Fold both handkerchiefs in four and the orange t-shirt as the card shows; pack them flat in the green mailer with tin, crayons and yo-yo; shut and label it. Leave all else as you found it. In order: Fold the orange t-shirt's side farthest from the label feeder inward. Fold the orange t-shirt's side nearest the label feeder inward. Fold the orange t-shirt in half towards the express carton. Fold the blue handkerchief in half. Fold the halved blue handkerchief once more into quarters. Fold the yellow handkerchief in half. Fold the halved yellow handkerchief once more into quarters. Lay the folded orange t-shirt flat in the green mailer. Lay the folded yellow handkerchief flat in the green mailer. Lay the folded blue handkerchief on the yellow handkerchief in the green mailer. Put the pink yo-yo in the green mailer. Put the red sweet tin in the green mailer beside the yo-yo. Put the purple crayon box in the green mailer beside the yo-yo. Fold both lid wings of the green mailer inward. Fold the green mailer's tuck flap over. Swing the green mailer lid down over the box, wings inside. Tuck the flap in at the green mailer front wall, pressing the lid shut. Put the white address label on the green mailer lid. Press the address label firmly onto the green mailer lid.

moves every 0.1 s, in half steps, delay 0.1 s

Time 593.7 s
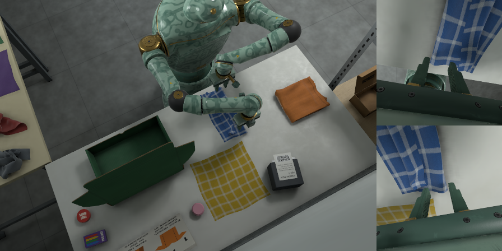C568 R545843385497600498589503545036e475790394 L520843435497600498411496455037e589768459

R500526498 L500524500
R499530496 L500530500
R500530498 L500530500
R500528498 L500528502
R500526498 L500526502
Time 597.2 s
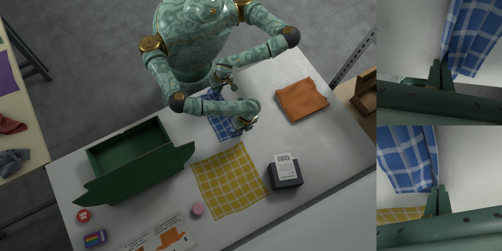C568 R541848382491600496589510545002e475792393 L517847434491600496411490455002e590775457

R491452498503500495500 L489452496503500495500
R489454498503500495500 L487452496503500495500
R489452496503500493500 L487452496503500493500
R487452496503500493500e481484495 L487452494503500493500
R487452494503500495500e481484497 L482452493503500495500
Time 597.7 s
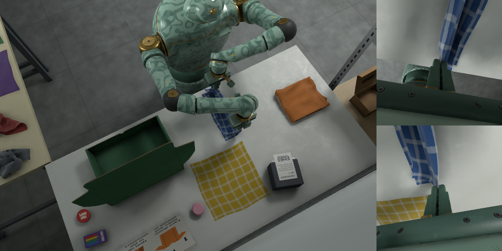C568 R539835381497600498589503545002e470786392 L514834432497600498411496455002e583765458

R484452493503500495500 L482452491503500495500
R482452493503500493500 L480452491503500493500
R480450491503500493500 L478450492503500493500
R476450492503500493500 L476450490503500493500
R478454492503500495500 L478454490503500493500
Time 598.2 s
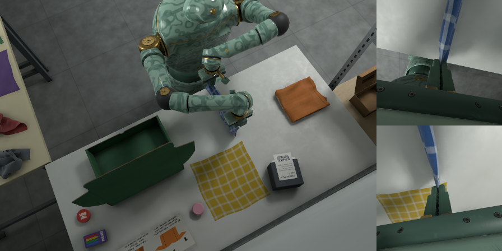C568 R534822378503600501589497545002e464780391 L508821430503600501411503455002e574756459

R487472494 L487472494
R496490499 L496490499
hold
R500500500500500498500
L498500502
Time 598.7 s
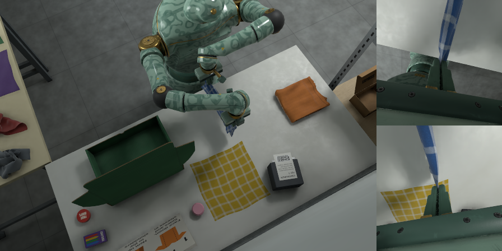C568 R532817377504600502589495545002e461777392 L506816428505600502411505455002e568753459

hold
hold
R500498502
hold
hold
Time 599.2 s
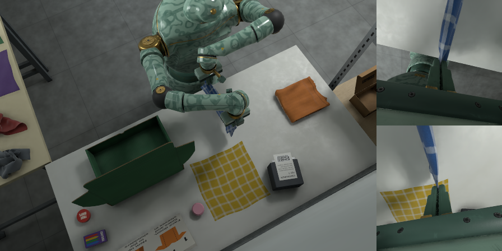C568 R532817377505600502589495545002e460777391 L506816428505600502411505455002e568753459

hold
hold
hold
hold
hold
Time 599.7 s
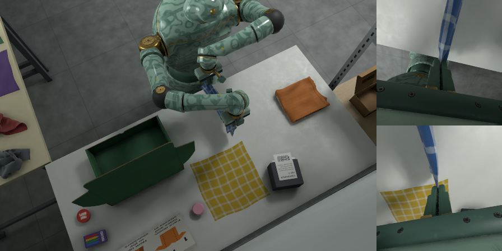C568 R532817377505600502589495545002e460777391 L506816428505600502411505455002e568753459

hold
hold
hold
hold
hold
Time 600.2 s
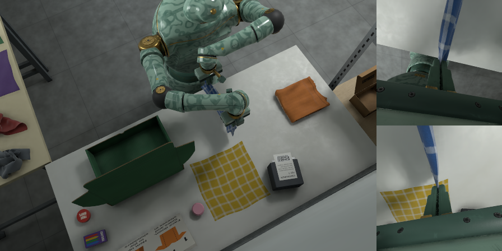C568 R532817377505600502589495545002e460777391 L506816428505600502411505455002e568753459

hold
R505508503499500504500 L505508503498500502500
R509518504495500507500 L509518506497500507500
R514524508495500507500 L514524508496500509500
R514524510495500507500 L514524510496500509500
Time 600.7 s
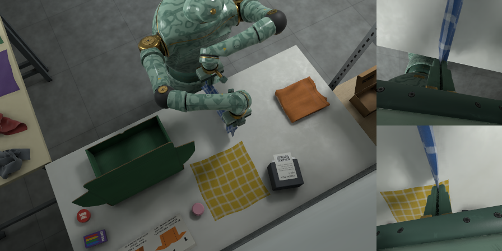C568 R533820378501600500589499545002e462777392 L507819429501600500411502455002e571754459

R514524510496500509500 L516524509498500509500
R516526509496500509500 L518526511498500509500
R520528511496500509500 L521530512496500509500
R523528514494500511500 L523532514494500511500e554536506
R527530515492500512500 L529532515494500511500
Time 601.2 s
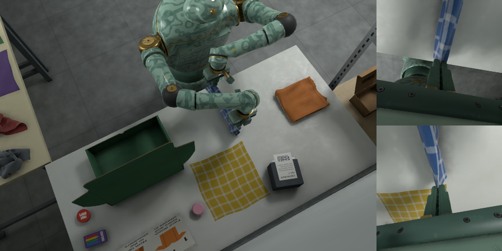C568 R538828380493600497589508545002e470779394 L512827432493600496411492455002e582760460

R531532515492500512500 L532532517494500511500
R530532517494500511500 L530532517494500511500
R530532517494500511500 L530532517494500511500
R529530515492500512500 L528532517494500513500
R527526515492500512500 L528530517494500513500
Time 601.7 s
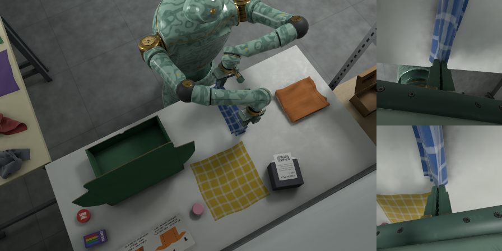C568 R546837384481598490587521544002e484782400 L521836436481598490413479456002e598770465

R527526513492500514500 L528526517492500514500
R525526514492500514500 L527526515492500514500
R525524514492500514500 L525526516494500513500
R525522514492500514500 L523524514494500513500
R523520512492500512500 L523524514494500513500
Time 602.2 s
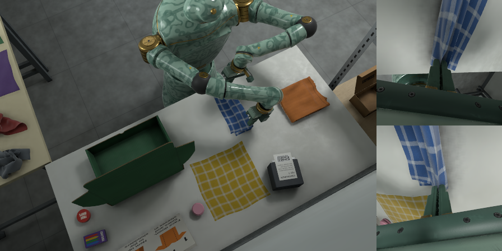C568 R553844388468594484584535542002e499787412 L528843440469594484416465458002e612782475

R516514509493500507500e538544540 L521522512494500511500
R505506505497500505500e515534518 L511512506
hold
L498500500500500500500
hold
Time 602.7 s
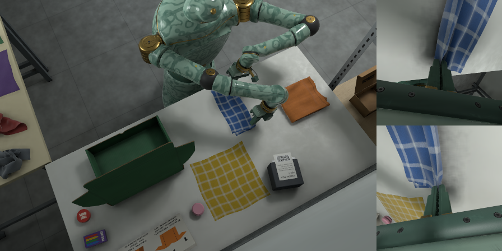C568 R556847390464591481581541541002e507795421 L532847441463591481419458459002e618790483

hold
hold
R502508502503500493500 L502504502503500495500
R509514502508500486500 L505510503506500489500
R509514502510500486500 L505510503506500487500
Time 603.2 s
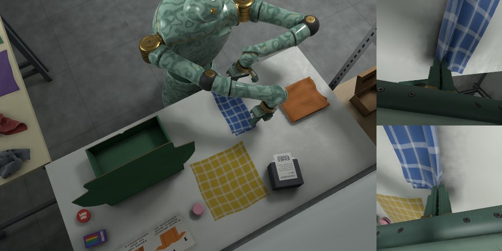C568 R557849390466593483583538542002e506795419 L532848441465592483418461459002e618790482

R509510504508500486500 L505506505506498487500
R509504506506500487500 L507502507506500489500
R507498505504500489516 L505500505506500491516
R507498505504500491500 L507498505504500491500
R509500504504500491500 L509498506504500491500
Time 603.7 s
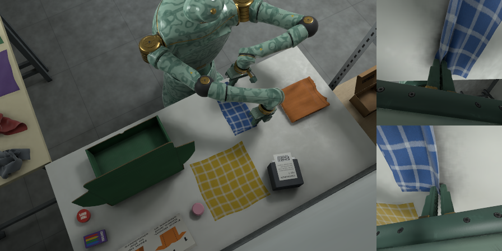C568 R559850391477597489586525543018e501796413 L534850442475596488414472457016e614786478

R514500508506500489500 L514500508506500489500
R518498511508500486500 L516500509508500486500
R521498514508500486500 L521498512507500484500
R525500514507500484500 L523496514507500484500
R521500512507500484500 L521498512507500484500
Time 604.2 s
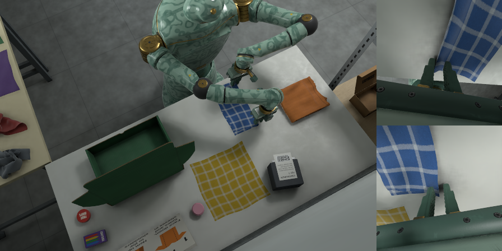C568 R564850393489599495589512544018e500798411 L539850445487599493412485455018e612781476

R514496508507500484500 L516498507508500486500
R505484503506500489500 L510486500506500489500
R498472500503500493500 L509472494502500491500
R494458499501500496500 L510458488503500493500
R489450496502498498507 L509450482503502495507
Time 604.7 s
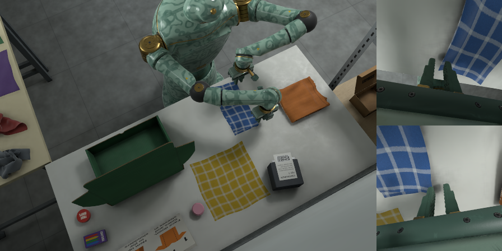C568 R566846394499600500590501545018e496798408 L543845445498600498411497455018e609774475

R482450491502490498500 L504448477502510498500
R473454487500482500508 L499452474500518498513
R459454477500478500500 L494454467500522498500
R448456471500476500507 L487454460500524500507
R436456463500476502500 L477454453500524500500
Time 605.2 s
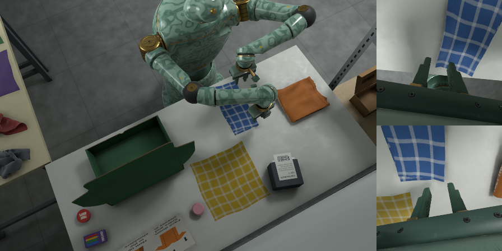C568 R559833390501600500582499557040e490791403 L543832437500600500405500467040e606767475

R436458461500480502500 L475456454500520500500e470496469
R459474475500488500500 L485472472500512500500e482500481
R484492493 L495492493e493496495
Le500500500
hold
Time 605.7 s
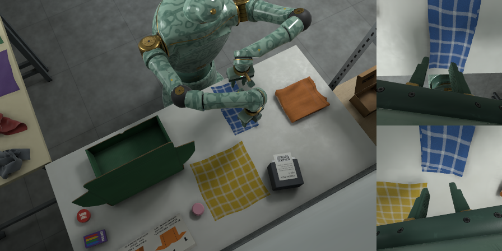C568 R548827383501600500575499567040e478785396 L539825429499600500402500480040e600765470

hold
hold
R500498502
hold
R502498502
hold
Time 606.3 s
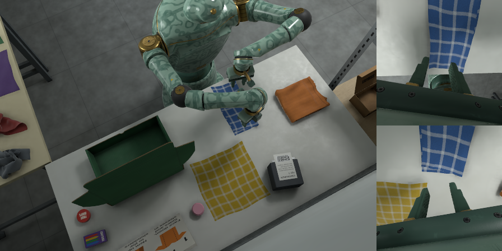C568 R548827383500600500575500566040e479785396 L539825430499600500402499479040e600765470

hold
R498498500
hold
R488498500502508500500 L506500499498506500500
R469498500504522497500 L518502499496516503500
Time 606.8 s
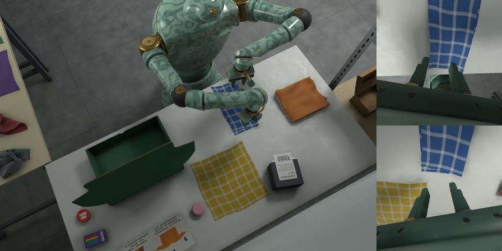C568 R548826383500600500575500566040e479785397 L539825430499600500402499480040e600765470

R457500498504530497500 L524502498496524503500
R457502498504534497500 L524504498496526503500
R460502501504534497503 L522504498496526503503
R462500503504534497500 L520504496496526503500
R462502505504534499500 L518506497496526503500
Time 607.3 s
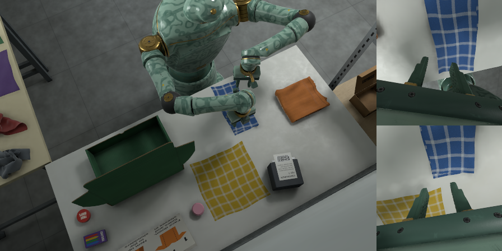C568 R537827383503600503591496541043e468788391 L546826428496600497400496502043e606771473

R467504506506534499500 L518506497496524503500
R469504508506534497500 L516506497496524501500
R471504509504534497500 L513506496496526501500
R474504511504534497500 L511508494496526503500
R478504512504532497500 L511508496496524503500
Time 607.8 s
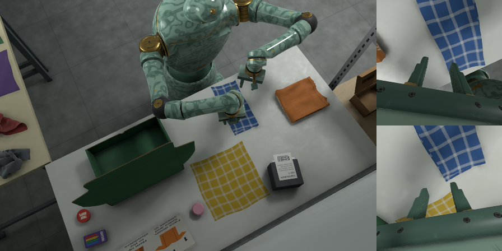C568 R529828385507600505599493509043e458793387 L550828427493600495404495527043e611778475

R480504514504532497503 L509508496496524503503
R481506518506534499500 L508508497496526503500
R483506519506534499500 L505508495496526503500
R485506519504534497500 L505508495496524503500
R488506521504534497500 L503510495496524503500
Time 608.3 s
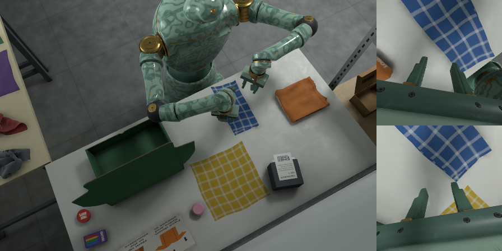C568 R523830389510599506597491476046e451799386 L552831425488599494413493549046e613785476

R492506522506534499500 L499510496496526501500
R494510523508536501500e492512499 L499510494496526499500
R496512525508536501500e494512501 L497510494494526499500
R499514527506536501500 L495512495494524501500
R501516530506536499500 L493514493496524501500
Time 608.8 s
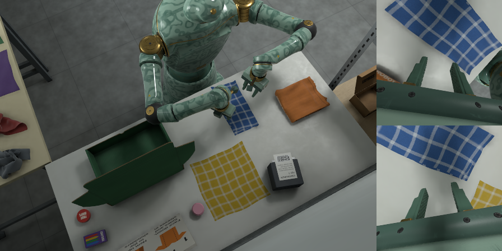C568 R522832395513599507583494445046e449804386 L552834424486599492428495569046e614790476

R504518532508536499500e500520502 L490514492496526499500
R506518533508536501500e504518501 L488514490494526499500
R510520535506536501500e513526504 L486516490494524501500
R513522536506536499500e515530505 L486516490496524501500
R515522538508536499500e513522506 L484516491496526499500
